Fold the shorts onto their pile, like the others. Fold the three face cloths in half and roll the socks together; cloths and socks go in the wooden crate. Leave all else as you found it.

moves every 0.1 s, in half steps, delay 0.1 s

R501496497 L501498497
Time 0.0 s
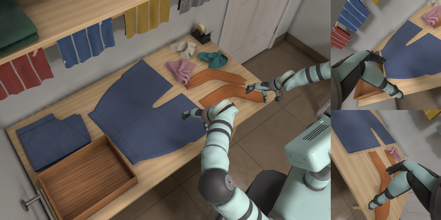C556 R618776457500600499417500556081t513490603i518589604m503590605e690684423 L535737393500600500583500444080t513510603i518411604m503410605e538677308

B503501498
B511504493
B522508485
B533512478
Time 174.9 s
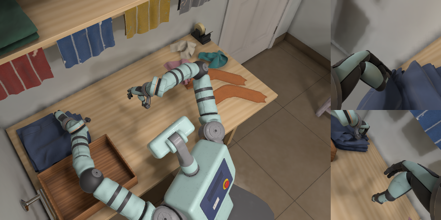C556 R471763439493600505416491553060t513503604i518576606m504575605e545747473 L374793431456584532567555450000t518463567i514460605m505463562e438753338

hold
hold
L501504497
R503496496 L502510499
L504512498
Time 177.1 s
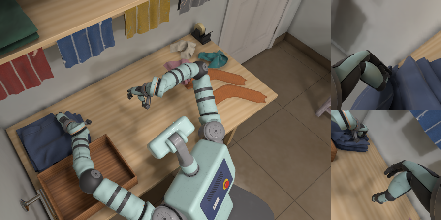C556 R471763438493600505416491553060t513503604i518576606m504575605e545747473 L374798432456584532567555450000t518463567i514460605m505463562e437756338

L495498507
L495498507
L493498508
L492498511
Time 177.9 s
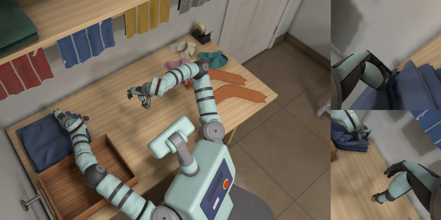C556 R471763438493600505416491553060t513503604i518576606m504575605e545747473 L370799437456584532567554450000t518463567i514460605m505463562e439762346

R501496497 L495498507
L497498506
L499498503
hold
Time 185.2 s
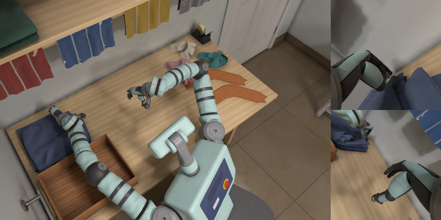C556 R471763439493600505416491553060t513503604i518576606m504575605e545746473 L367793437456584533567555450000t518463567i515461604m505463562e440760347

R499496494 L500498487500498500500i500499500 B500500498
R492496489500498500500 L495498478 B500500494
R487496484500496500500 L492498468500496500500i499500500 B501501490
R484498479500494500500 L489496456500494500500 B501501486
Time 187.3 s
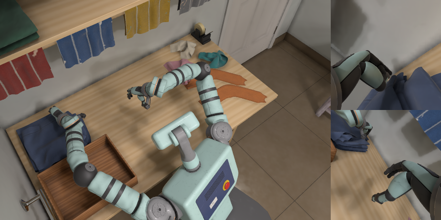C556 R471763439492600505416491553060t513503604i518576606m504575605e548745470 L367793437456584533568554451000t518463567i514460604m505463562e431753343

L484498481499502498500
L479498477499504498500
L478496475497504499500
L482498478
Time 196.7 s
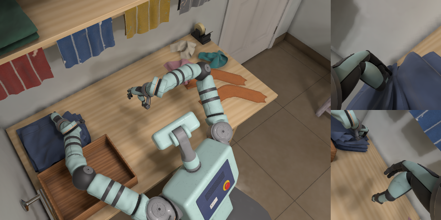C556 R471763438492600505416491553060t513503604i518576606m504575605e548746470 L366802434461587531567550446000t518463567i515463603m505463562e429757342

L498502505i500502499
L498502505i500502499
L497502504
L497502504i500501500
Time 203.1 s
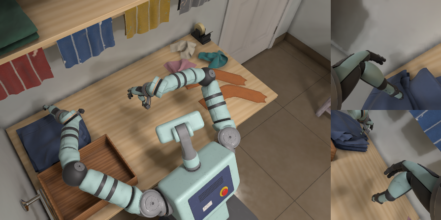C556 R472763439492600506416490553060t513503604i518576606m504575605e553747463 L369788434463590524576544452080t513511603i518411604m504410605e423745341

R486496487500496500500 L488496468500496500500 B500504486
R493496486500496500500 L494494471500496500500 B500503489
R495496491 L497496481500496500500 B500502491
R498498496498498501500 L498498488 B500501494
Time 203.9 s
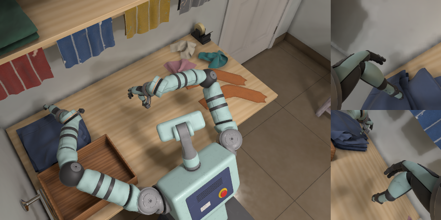C556 R472763439493600505416491554060t513503604i518576606m504575605e555748461 L369789435463590524576544451080t513511603i518411604m504410605e421745340

L500496496503486492500t500489501i500506501m500507500
L499496494502482487500t500484501i500512501m500513500e499510519
L497496495504482487500t500487500i500514500m500513500
L497496495506480486500t500489500i500512500m500512500
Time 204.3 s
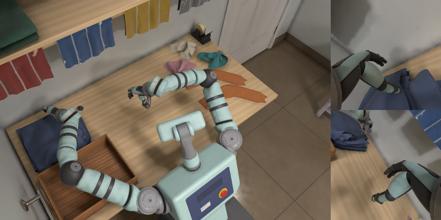C556 R472763439493600505416491554060t513503604i518576606m504575605e555748461 L368789434468592522583539461065t513498605i518421606m504420605e420746341

L497496495505476484500t500495500i500505500
L497496495506474481500t500496500i500505500m500505500
L495498496506474481500i500501500m499500500
L495498494506474481500t500490499i500506500m500502500
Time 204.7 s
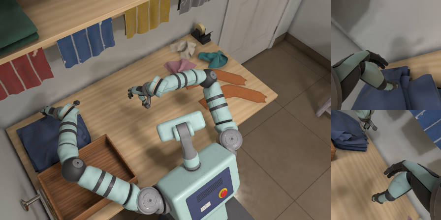C556 R472763439493600505416491554060t513503604i518576606m504575605e555748461 L367789433477595522594528479048t513491604i518430605m504429605e421746345

L497500495506472481500t500499500i500502500m500502500
L497502495505472484500t500494500i500505500m500503500
L496506497506472486500t500503500i500499500
L496512497507472487500i500499500
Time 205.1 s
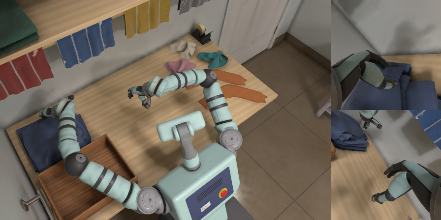C556 R472763439493600505416491554060t513503604i518576606m504575605e555748461 L366790432485596522599515500040t513485604i518434605m503431605e423747351

L495520498505474488500
L496522500503476489500
L497524499504478491500
L497522499504480491500
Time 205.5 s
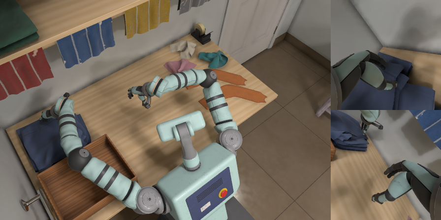C556 R472763439493600505416491554060t513503604i518576606m504575605e555748461 L364795432490597523598505520043t513488604i518432605m503432605e424750357

L497518499504484491500
L501508497503492496500
L504500498
hold
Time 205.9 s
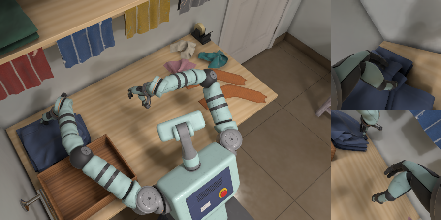C556 R472763439493600505416491554060t513503604i518576606m504575605e555748461 L363799432493597525596500529043t513488604i518432605m503432605e424753361

hold
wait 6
L504496498500498500500
L501500502500490500500
L498506505500480500500
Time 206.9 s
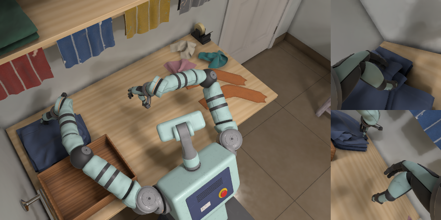C556 R472763439493600505416491554060t513503604i518576606m504575605e555748461 L363799433492597524595500531043t513488604i518432605m503432605e424753361

L499510507500474500500
L497512508500474500500
L500510504501482502500
L503506501
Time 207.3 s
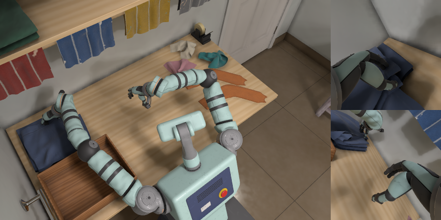C556 R472763439492600505416491554060t513503604i518576606m504575605e555748461 L362801434488597523588500548043t513488604i518432605m503433604e428758370

L502504499500498500500
Lm500500502
hold
hold
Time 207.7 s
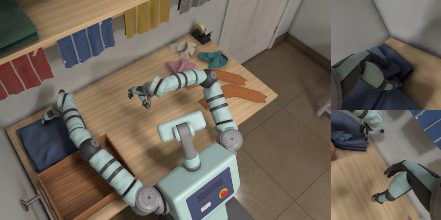C556 R472763439492600505416491554060t513503604i518576606m504575605e555748461 L362801434486597522587501550043t513488604i518432605m503433605e429759372

L504504498
Lm500500502
hold
L504502498
hold
L502504499
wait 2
Lt500496500i500504500m500505500
Lt500495500i500505500m500506500
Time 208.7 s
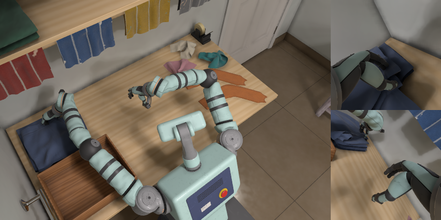C556 R472763439492600505416491554060t513503604i518576606m504575605e555748461 L362801434486597522587501550043t513488604i518432605m503433606e429759372

Li500505500
L504502498t500496500i500505500m500501500
Lt500496500i500505500
Li500505500
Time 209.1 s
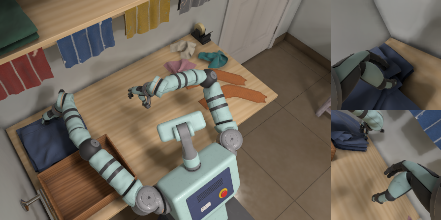C556 R472763439493600505416491554060t513503604i518576606m504575605e555748461 L362801434486597522587501550035t513484604i518438605m504435606e429759372

Lt500497500i500505500
Lt499497500i500505500
Lt499497500i500505500
Lt500497500i500505500
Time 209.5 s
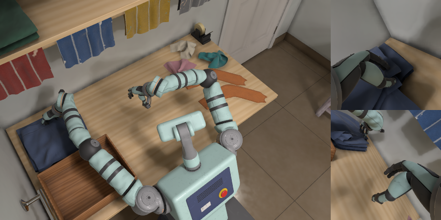C556 R472763439493600505416491554060t513503604i518576606m504575605e555748461 L362801434486597522587501549028t513480604i518444605m504434605e429759372

L504504498t500496500i500506500
Li500506500
Lt500496500i500506500
Li500506500
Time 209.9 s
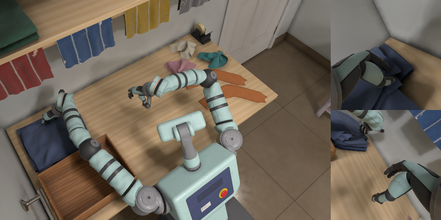C556 R472763439492600505416491554060t513503604i518576606m504575605e555748461 L362801434486597522587501549022t513477604i518450606m504434605e429759372

Lt500497500i500507499
Lt500496500i500507499
Lt500496500i500506498
Lt500496500i500505499
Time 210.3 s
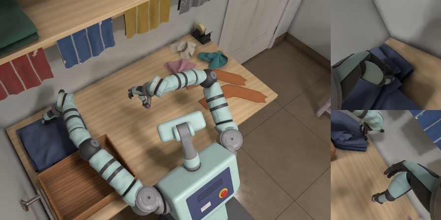C556 R472763439492600505416491554060t513503604i518576606m504575605e555748461 L362801434486597522587501549015t513474604i518457605m504434605e429759372

Lt500495500
Lt500494500
Lt500493499
Lt500492499
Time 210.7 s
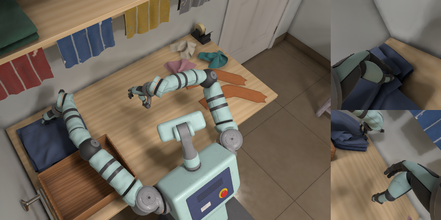C556 R472763439492600505416491554060t513503604i518576606m504575605e555748461 L362801434486597522587501549012t513471606i518458605m504434605e429759372

Lt501488496i499506498m500503500
Lt502476489i498515493m500508498
Lt504465481i496524487m500513497
Lt505465480i497525486
hold
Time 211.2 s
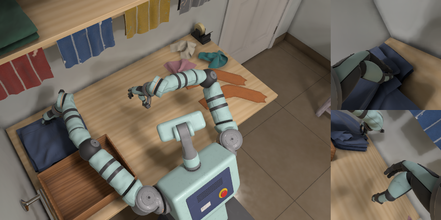C556 R472763439493600505416491554060t513503604i518576606m504575605e555748461 L362801434487597522587501549006t512468605i518457606m504440604e429759372

hold
R502498499
L505502497m500505499
hold
Lt505466480i496526485
Lm500505499
L504498498
L504492498502502499500
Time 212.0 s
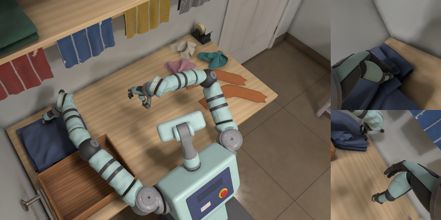C556 R472763439493600505416491554060t513503604i518576606m504575605e555748461 L362801434487597522587501549004t513467605i518457606m504443603e429759372

L505484497503502501500
L505478497505500502500t505466480
L504478498505500502500m500503499
L501484502509500504500
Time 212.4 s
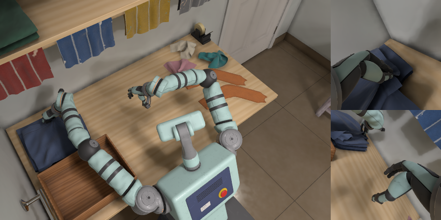C556 R472763439493600505416491554060t513503604i518576606m504575605e555748461 L362799435487596525587500549002t512466604i519457606m504446603e429757371

L498488505510500506500t505466481
L494490510513500507500
L490492514513500507500
L490494514510500506500m500502499
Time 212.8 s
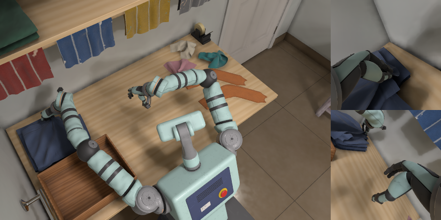C556 R472763439493600505416491554060t513503604i518576606m504575605e555748461 L360796437483593532587499549000t510464604i519457606m504447602e428756370

L494498510507500505500m500506499
L500498504t508481488i498512492
Lm501509497
hold
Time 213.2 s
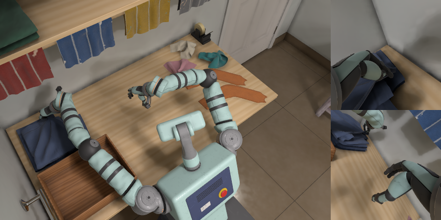C556 R472763439493600505416491554060t513503604i518576606m504575605e555748461 L358796440480591537587500549000t509451598i516470600m503441605e429759372

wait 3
L505498497
hold
hold
L504500495
L503504494
L502508490497500499500
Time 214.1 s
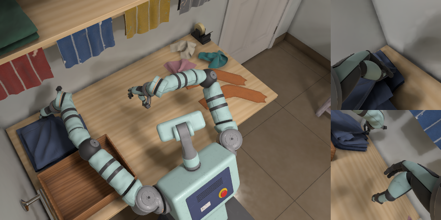C556 R472763439493600505416491554060t513503604i518576606m504575605e555748461 L358796440480591537587500549000t509451598i517469601m503441604e429759372

L499512489496500497500
L499514489496502497500
L499514489495502498500
L499510489
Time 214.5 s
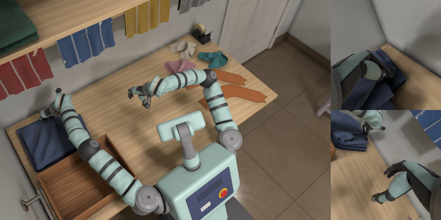C556 R472763439493600505416491554060t513503604i518576606m504575605e555748461 L357799439482592535588499548000t509451598i516469601m503441604e429760372

L503504492
L503500494
hold
hold
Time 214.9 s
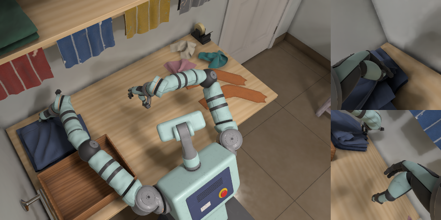C556 R472763439493600505416491554060t513503604i518576606m504575605e555748461 L356801438482593533588500548000t509451598i516469601m503441604e428761372

hold
Lt506493496i500503497m500507498
Lt504514504i501486504m500502500
Lt503527506i502472505m500498501
Lt503528506i501475505
Lt505529504i500483503m500497501
